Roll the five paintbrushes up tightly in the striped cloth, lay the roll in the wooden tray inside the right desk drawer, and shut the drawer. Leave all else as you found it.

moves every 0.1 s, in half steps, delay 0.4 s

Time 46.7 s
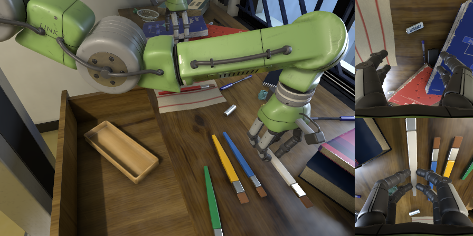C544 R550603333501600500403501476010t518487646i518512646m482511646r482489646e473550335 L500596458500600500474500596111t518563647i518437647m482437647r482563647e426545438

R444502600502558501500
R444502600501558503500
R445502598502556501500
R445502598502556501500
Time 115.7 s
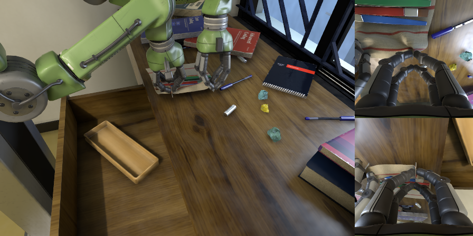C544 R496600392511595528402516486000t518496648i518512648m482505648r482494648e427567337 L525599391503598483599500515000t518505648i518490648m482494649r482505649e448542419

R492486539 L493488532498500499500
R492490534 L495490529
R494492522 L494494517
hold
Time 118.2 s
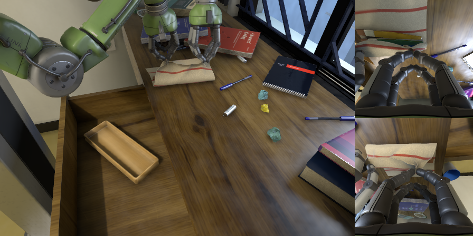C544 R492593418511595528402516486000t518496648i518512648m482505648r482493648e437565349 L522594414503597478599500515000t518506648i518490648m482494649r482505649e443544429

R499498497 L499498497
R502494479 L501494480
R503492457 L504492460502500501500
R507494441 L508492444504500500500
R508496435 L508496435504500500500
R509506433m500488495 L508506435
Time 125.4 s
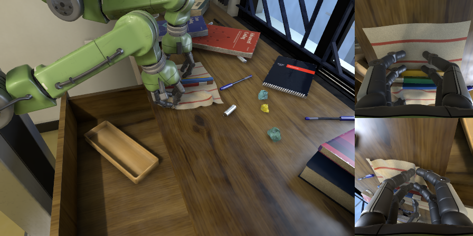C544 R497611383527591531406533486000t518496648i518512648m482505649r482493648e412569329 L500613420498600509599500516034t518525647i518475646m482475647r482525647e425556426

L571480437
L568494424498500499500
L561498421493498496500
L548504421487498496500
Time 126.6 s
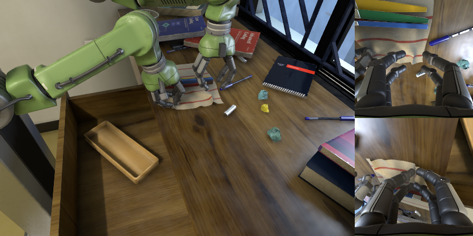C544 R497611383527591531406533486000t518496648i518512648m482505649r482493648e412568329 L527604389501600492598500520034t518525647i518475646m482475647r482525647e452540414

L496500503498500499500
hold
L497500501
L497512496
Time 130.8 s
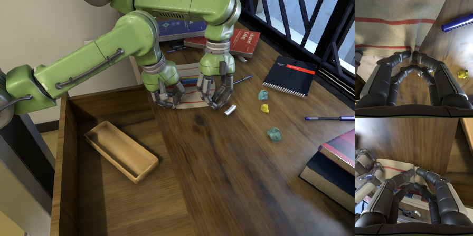C544 R497611383527591531406533486000t518496648i518512648m482505649r482493648e412569329 L528613381504599483598500522000t518503647i518487647m482495648r482505648e452542413

hold
hold
Li500517493
hold
hold
L495504502
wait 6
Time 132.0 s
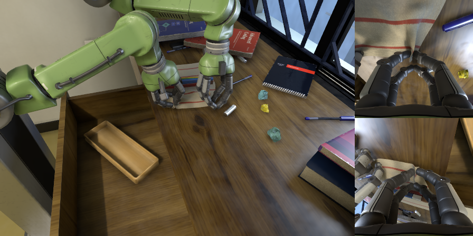C544 R497611383527591531406533486000t518496648i518512648m482505649r482493648e412569329 L528613381504599483598500521000t518503647i518487647m482495648r482505648e452542413

hold
L496500504
L495498506
L495496506
L496492507
L496488507t500491496i500513495m500513494r500487494
L496488507t500494498i500510497m500509496r500491496
L496490507
Lt500494497
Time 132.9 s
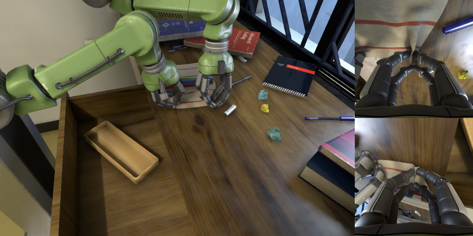C544 R497611383527591531406533486000t518496648i518512648m482505649r482493648e412569329 L527613382503599483598500521000t518503647i518487647m482495648r482505648e451543413

hold
L499498502m500510496r500490496
hold
hold
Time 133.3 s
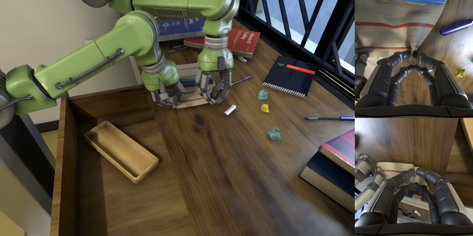C544 R497611383527591531406533486000t518496648i518512648m482505649r482493648e412569329 L527611383504598483598500522001t518503648i518487648m482494648r482506648e450543414

L497498501
R496490507497498505500 L496490507
R496476518496494513500 L494474517
R496462531495492520500 L493462528
R493456541495490524500 L492456539t500493497i500511496m500511495r500489495
R490454548496492522500 L490460548498500499500t500492496i500512495m500512494r500488494
R487462554498496513500 L486468556t500491496i500514495m500513494r500487494e484512528
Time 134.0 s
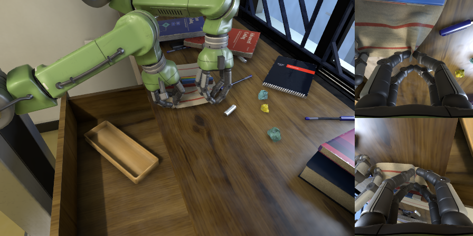C544 R497611383526592530406531486000t518496648i518512648m482505649r482493648e413569330 L527610384504599483598500522001t518504647i518487648m482494648r482506648e450543414

R484476559 L484480559496500500500t500490495i500515494m500515493r500485493
R482486563 L483490561t500489495i500516493m500516492r500484492
R483500561t500508496m500488495 L485502562497500501500i500518492m500517491r500483491
R484512559t500509496i500487495m500487494r500513494 L487514558498500499500
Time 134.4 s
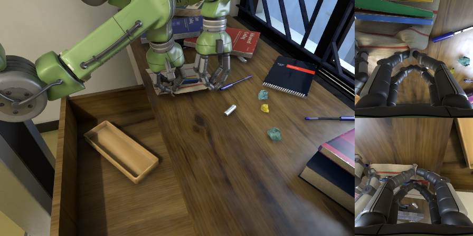C544 R495601393509595528403515479000t518496648i518512648m482505649r482493648e428567338 L525601392504598482598500522001t518503647i518487648m482494648r482506648e446544420

R488522552t500510495i500486494m500485493r500514493 L489522550498500499500t500490495i500516494m500515493r500485493
R489526541t500511494i500484493m500484492r500516492 L490526538498500499500t500493497i500512496m500511496r500489496
R490528529t500512494i500483493m500483491r500517492 L491526527498500499500t500494497i500510496m500509496r500491496
R492530521502500501500t500513494i500482492m500481490r500518491 L492528521
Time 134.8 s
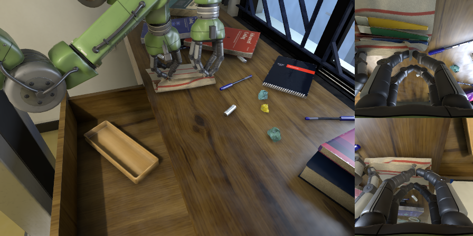C544 R492600406508596528403514478001t518496648i518512648m482505649r482493648e432567342 L522600405504598480598500522000t518503647i518487648m482495648r482505648e443547426

R494524513 L496522513
hold
Rt500512494i500484493m500484492r500516492 L497502501
Rt500509496i500488495m500488494r500512494 Lt500493497i500511496m500511495r500489495
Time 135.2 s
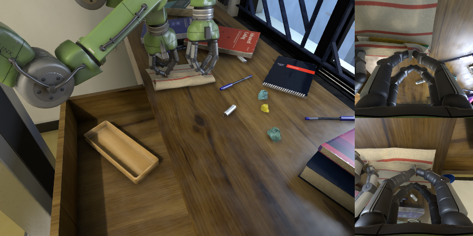C544 R490605414508596528403514478000t518496648i518512648m482504648r482494648e433568344 L521606413505597478598500522001t518503647i518487648m482494648r482506648e440550429

Rt500508497i500489496m500489495r500510496 Lt500492497i500512496m500512495r500488495
Lt500491496i500514495m500513494r500487494
Rt500505497i500492496m500492496r500508496 Lt500494497i500512496m500510495r500490495
R499500502t500494499i500501498m500504498r500497498 L499498502t500505499i500502498m500499498r500502498
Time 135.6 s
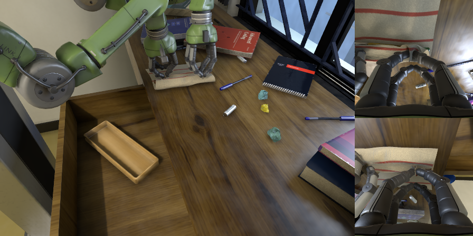C544 R490608415508596528403514478000t518496648i518512648m482504648r482494648e433568344 L520608414505598478598500522001t518503647i518487647m482494648r482506648e440550429

R496498503t500482499i500511499m500518499r500484499 Lt500517499i500492499m500485499r500515499
R493498501t500478500i500515500m500521499r500480499 L503498504t500521499i500488499m500481499r500519499
R491498500t500484500m500518500 L504498504i500488500
R488496501 L504496504
R490484497 L504498511t500502500
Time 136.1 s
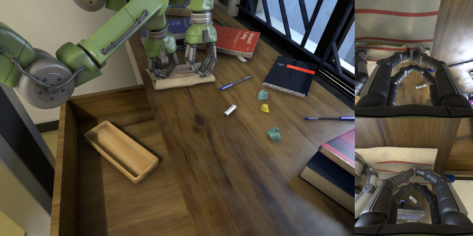C544 R490608416508596529403514478003t518493647i518512646m482507647r482492647e433568344 L520608414505598479598500522003t519506647i518488647m482493647r482507647e440550429

R493466488 L502500523
R499462466 L501500534
R502474436 L500496540
R502500432 L498482537
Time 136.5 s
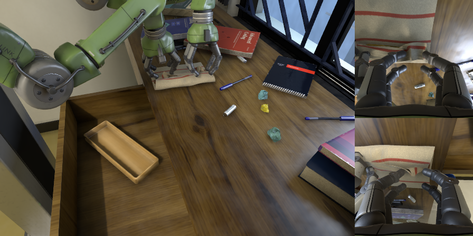C544 R488607416507596529403514478037t518473647i518526647m482526647r482474647e432568344 L522608415505598478598500522034t519525646i518476646m482476646r482524646e441550429

R500530451 L495460529500500500500
R494538490 L487460531498500499500
R488522534 L475486546494500499500
R485506562 L470512552
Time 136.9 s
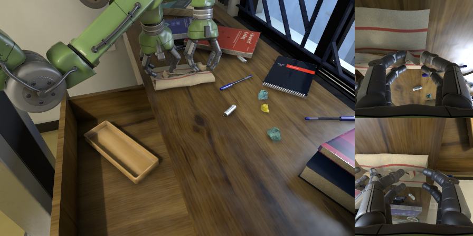C544 R488601406508595529403514479038t518473647i518527647m482527647r482473647e430568341 L522607423505597478598500522034t519525646i518475646m482475646r482525646e442550432

R484498573 L480520546
R482484567499500502500 L490516529498500499500
R482462560499500506500
R481462557497500514500
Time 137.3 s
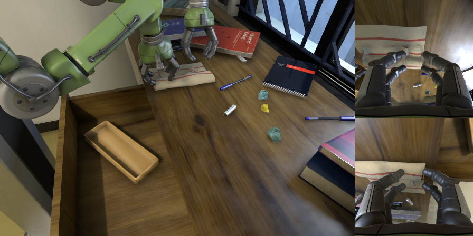C544 R487607407508596529403514478038t518473647i518527647m482527647r482473647e428569338 L519602431506597476598500522034t519525646i518475646m482475646r482525646e440549435

R478486563497500521500
R479510561497500519500 L498498499
R484522550499500511500
R489518532
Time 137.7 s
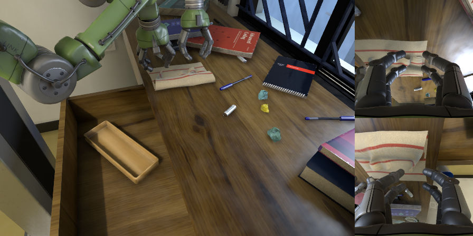C544 R483602422505596527403511478038t518473647i518527647m482527647r482473647e433567346 L517605436506596474598500522034t519525646i518475646m482475646r482525646e438550438

R494508513
hold
hold
hold
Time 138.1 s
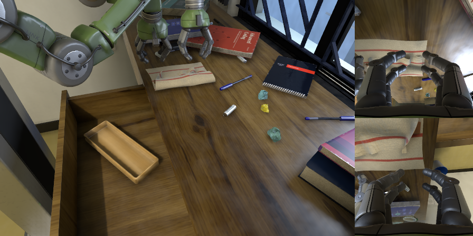C544 R479605434494597525402500478038t518473647i518527647m482527647r482473647e440565357 L517605436506597474598500522034t519525646i518475646m482475646r482525646e438550438

hold
hold
R499498497
hold
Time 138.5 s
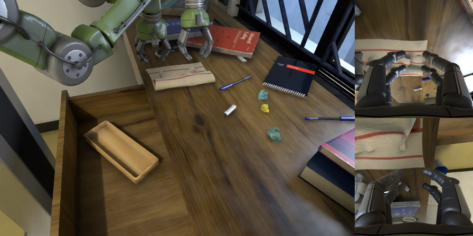C544 R479605434494597525402500478038t518473647i518527647m482527647r482473647e440565358 L517605436506597475598500522034t519525646i518475646m482475646r482525646e438550438

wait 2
R500518500 L500508500494500499500
R499538502 L502518501486500497500
R497540501 L502524501484500497500
R498532499 L502526501487500496500
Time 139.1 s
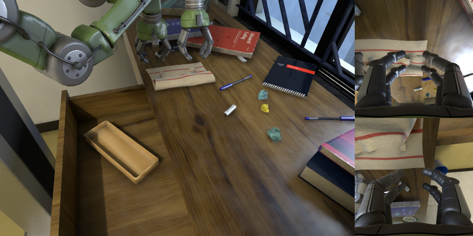C544 R479605434494597526402500478038t518473647i518527647m482527647r482473647e440565357 L517605436506597475598500522034t519525646i518475646m482475646r482525646e438550438

R498516499 L500526500
L498520499496500498500
L498510499
R499504497i500501500
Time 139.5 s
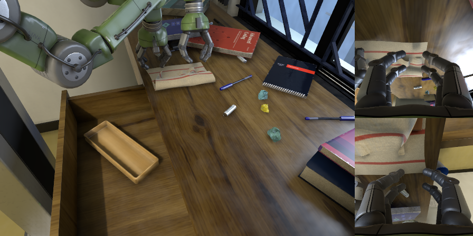C544 R479613435494597525402500478038t518473647i518527647m482527647r482473647e439566357 L518610436507593465598500522034t519525646i518475646m482475646r482525646e438552440

hold
Li500500501
Rt500503500i500498500m500496500r500503500 Lt500498501i500502501m500502500r500498500
R501502498t500505500i500495500m500494500r500505500 L495502497t500496500i500504500m500505500r500495500
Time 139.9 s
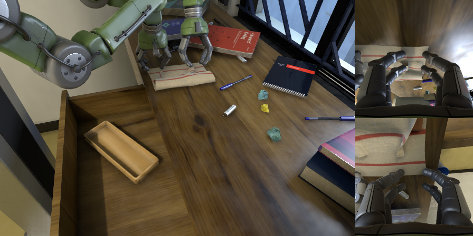C544 R479613435494596526402500478037t518473647i518527646m482527647r482473647e439566357 L518612436508593463598500522035t518525646i518475646m482475646r482525646e438552440

R503502499t500506500r500505500 L493502496t500495500i500505500
R504502500t500506500i500495500m500494500r500505500 L491504496t500495500i500505500m500505500r500495500
R504502500t500506500i500495500m500494500r500505500 L491502496t500495500m500505500r500495500
R503502499t500506500m500494500r500505500 L490502497t500495500i500504500m500505500r500495500
R503502499t500506500i500496500m500494500r500505500 L490502497t500495500i500504500m500505500r500495500
R503502499t500506500i500495500m500494500r500505500 L490502497t500495500i500504500m500505500r500495500
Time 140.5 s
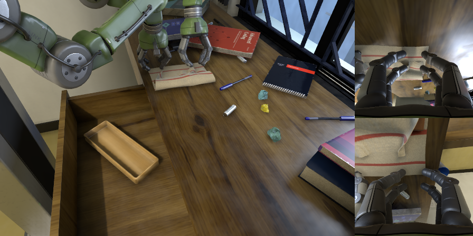C544 R480613435494597526402500478031t518477647i518524646m482522647r482477647e439566357 L517612436508593463598500522030t518522647i518477646m482479646r482522646e437553440

R503502499t500506499m500494499r500505500 L490502497t500495500i500504500m500505500r500495500
R503502499t500506499i500495500m500494499r500505500 L490504497t500495500i500504500m500505500r500495500
R505502498t501506500i500495500m500494500r500505500 L490504497t500495500i500504500m500505500r500495500
R505502498r500505500 L489502495t500495500i500504500m500505500r500495500
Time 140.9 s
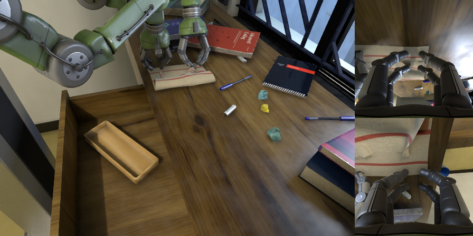C544 R481613435495597526402500478020t518483647i518519646m482516647r482482647e440566357 L516612436508593463598500522019t518516647i518481646m482484646r482516647e436553440

R505502498t500505500i500495500m500495500r500505500 L491504496t500495500i500504500m500505500r500495500
R503502499t500505500i500495500m500494500r500505500 Lt500495500i500504500m500505500r500495500
R503502499t500505500i500495500m500494500r500506500 L495504497t500495500i500504500m500505500r500495500
Rt500505500i500494500r500506500 Lt501494499i500504500m500506499r500494499
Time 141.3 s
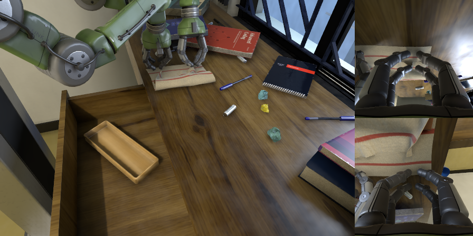C544 R483613435494597526402500478006t518491647i518513646m482508647r482489647e441565358 L515612436509593463598499522008t518510647i518486646m482490647r482510647e434554439

Rt500506500r500508499 Lt501494500i500504500m500507499r500493499
Rt500503499i500495499 Li500505500
Rt500507497i500491497m500490496r500510496 L496504498
Rt500511495i500485494m500484493r500515493 Li500507499
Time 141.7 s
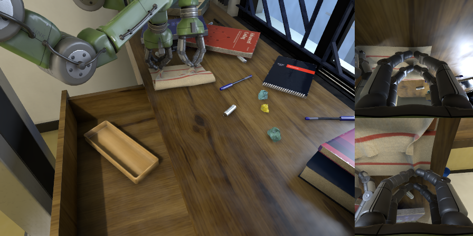C544 R484613435494597525402500478001t518494647i518512647m482505648r482492648e441565359 L514612435509593464598499522000t518506647i518490646m482493648r482507648e434554439

Rt500513494i500481492m500480490r500519490 Li500508499
Li500508499
L496506498t500495497i500506497m500508496r500492496
R501502498 L497504496t500491496i500511495m500514494r500486494
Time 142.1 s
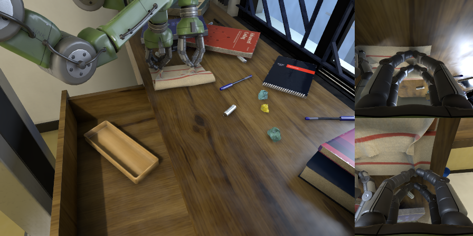C544 R484612435494597525402500478000t518496648i518511648m482505649r482494648e442565359 L514612435509593464598499522000t518504649i518492648m482494649r482506649e434554439

R500500496 Lt500487493i500516492m500518491r500482491
R501498494 L498498495t500487493i500517491m500520490r500480490
R499494493 L497494492i500517492
R499486488 L500484487t500488494
R501480485t500510495i500486494m500485493r500514493 L501478485
R501486489t500507497i500489496m500489495r500511495 L501482489
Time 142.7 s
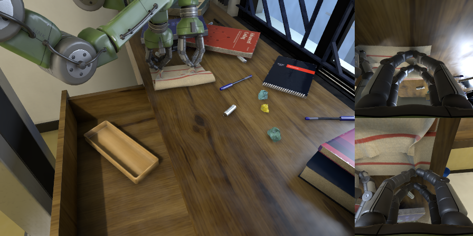C544 R484612435494597525402500478000t518496648i518511648m482505649r482494648e442565359 L514612435508593464598500522000t518503648i518492648m482495649r482505649e434554439

R500494496
Lt500501499i500503499m500501498r500499498
hold
hold
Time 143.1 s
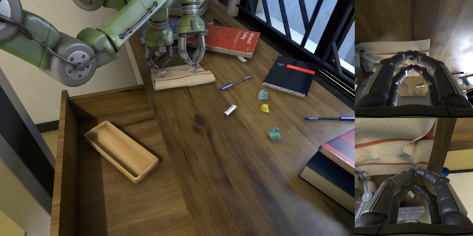C544 R484610433494596526402500478000t518496648i518511648m482505649r482494648e441565357 L515609433508593463598500522000t518503647i518492648m482495648r482505648e434553438

Lt500498499i500505498m500504498r500496498
Lt500496498i500507497m500506497r500494497
hold
Lm500506498r500494498
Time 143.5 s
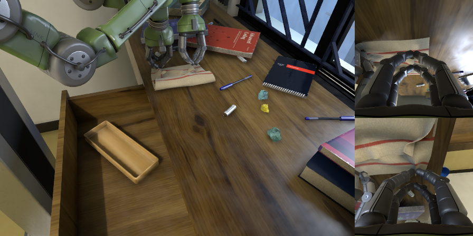C544 R484610433494597525402500478000t518496648i518511648m482505649r482494648e441565357 L515609433508593463598500522000t518506647i518492648m482493648r482507648e434553439

Lt500496498i500507497m500507497r500493497
Lm500506497r500494497
Li500506497
hold
Li500506497
Lt500497498i500505498m500505498
Lt500504499i500498499m500497499r500502499
Lt500515500i500487500m500486500r500514500
Lt500520500i500481500m500481500r500520500
hold
Lt500507500r500509500
hold
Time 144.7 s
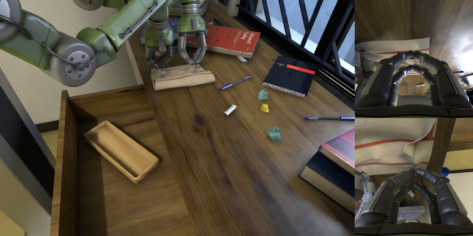C544 R484610433494597526402500478000t518496648i518511648m482505649r482494648e441565357 L515609433508593463598500522000t518508646i518492646m482492646r482507646e434553439

Li500499500
R498498499501500498500 L497496501t500499500i500501500m500501500
R496500503503500490500 L498492513i500501500m500501500
R494504504503500479500 L497488521
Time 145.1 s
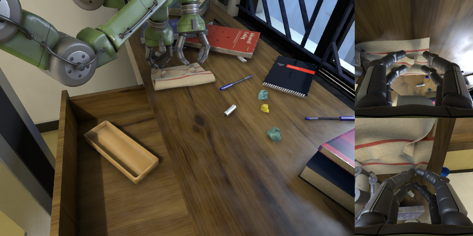C544 R484610433494597526402500478000t518496648i518511648m482505649r482494648e441565357 L515609433508593463598500522036t518526647i518474647m482475647r482525647e434553439

R492508507504500473500 L497490514
R492508507507500472500
R493506505505500476500 L498498499
R496504504504500482500
R499500502503500490500
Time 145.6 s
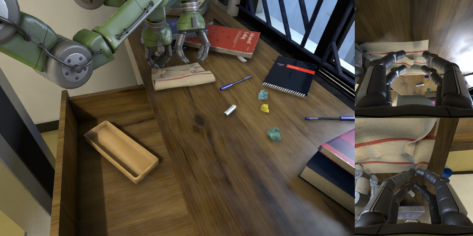C544 R484610434501596527403507478000t518496648i518511648m482505649r482494648e439566356 L514608435508593463598500522034t518525647i518475647m482475647r482525647e434553439

R500500500
hold
hold
hold
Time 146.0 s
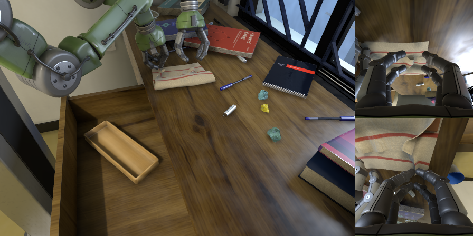C544 R483611435517594530405524479000t518496648i518511648m482505649r482494648e434568352 L514607436508593463598500522034t518525647i518475647m482475647r482525647e434552440

hold
R496498498 L499498497
hold
L499498497
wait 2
L502512496
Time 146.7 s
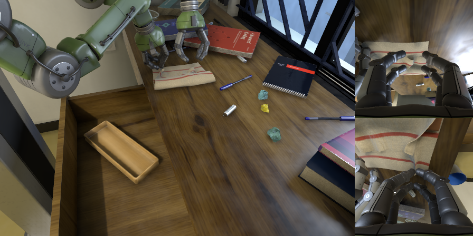C544 R484611435519593530406526479000t518496648i518511648m482505649r482494648e433568351 L514607436508593463598500522034t518525647i518475647m482475647r482525647e434552440

L504524496
L503526495
L501520498
L499512497
hold
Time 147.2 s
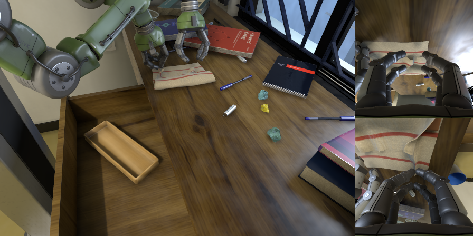C544 R483611435519593530406526479000t518496648i518511648m482505649r482494648e433568351 L515608436508593463598500522034t518525647i518475647m482475647r482525647e435553440

hold
hold
L495502497t500497500i500502500m500503500r500497500
L492502498t500495500i500505500m500505500r500495500
